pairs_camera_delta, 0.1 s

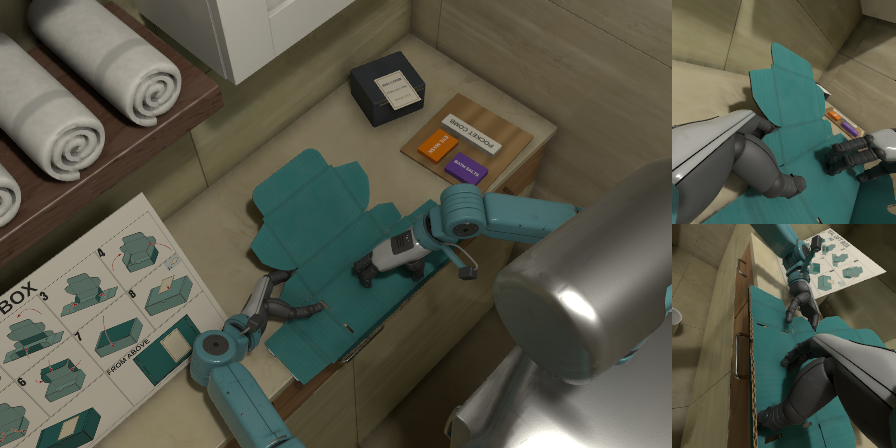R 99 97 1274, 1 49 87, -100 8 -3, 70, tips 15 3 125, 21 89 125, 4 87 125. L -45 122 1255, 91 -3 42, 31 70 -64, 50, tips 15 -15 124, 20 -82 126, 4 -78 126. Base. Camera 2010, -4 -53 -84

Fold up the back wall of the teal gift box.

R: position x=+4 y=+8 z=+14 rotation rx=+0.0 ry=+3.1 rz=-1.4 grip=+7 thumb thumb_x=+0 thumb_y=-1 thumb_z=+0 index index_x=+1 index_y=+5 index_z=+1 middle middle_x=+0 middle_y=+8 middle_z=+2 | L: position x=+10 y=-4 z=-1 rotation rx=+7.4 ry=-2.9 rz=+3.3 grip=-3 thumb thumb_x=+0 thumb_y=+0 thumb_z=+0 index index_x=+3 index_y=+7 index_z=+0 middle middle_x=+0 middle_y=+0 middle_z=+0 | base forward=+0 left=+0 turn_left=+0.0
